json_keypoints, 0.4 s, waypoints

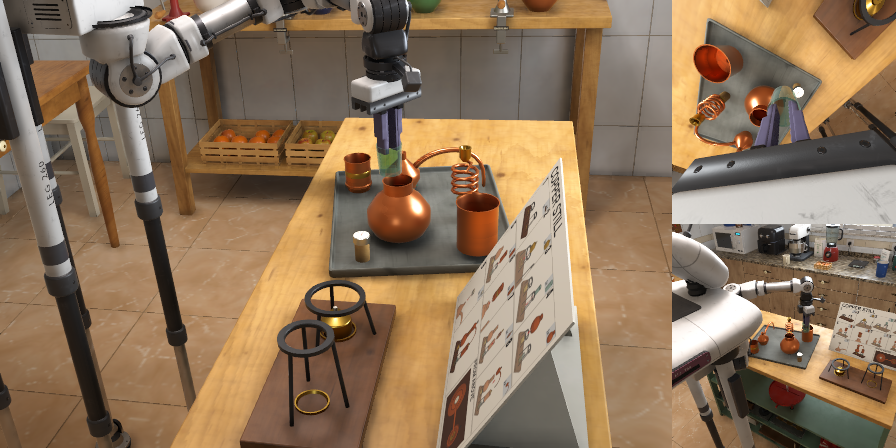R 733 5 1059, 1 1 -100, -52 -85 -1, 15. Base. Camera 1115 -1192 1592, -33 81 -48, 94 34 -6
{"arm": {"points": [732.2, 4.0, 1179.2, 742.1, 19.5, 1059.3, 723.8, -10.3, 1059.0]}, "base": [0.0, 0.0, 0.000]}

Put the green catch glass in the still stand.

{"arm": {"points": [735.6, -102.0, 1183.4, 743.4, -83.2, 1063.6, 728.8, -119.4, 1063.3]}, "base": [-0.1, -0.1, 0.000]}
